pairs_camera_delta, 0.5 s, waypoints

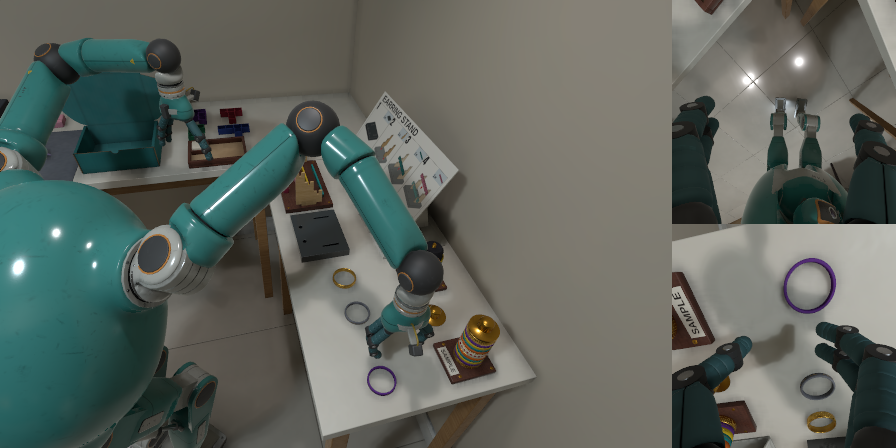R 121 246 768, -6 72 69, -99 6 -14, 62, tips 0 -41 146, 12 39 147, -12 39 146. L -398 -205 1010, -6 73 69, 89 34 -29, 126, tips 0 75 145, 12 -74 147, -12 -74 147. Base. Camera 758, 6 -72 -69

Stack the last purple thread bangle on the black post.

R: position x=-25 y=+47 z=-22 rotation rx=-0.1 ry=-3.9 rz=-3.7 grip=-1 thumb thumb_x=+0 thumb_y=-1 thumb_z=+0 index index_x=+0 index_y=+0 index_z=+0 middle middle_x=+0 middle_y=+0 middle_z=+0 | L: position x=+0 y=+0 z=+0 | base forward=+0 left=+0 turn_left=+0.0
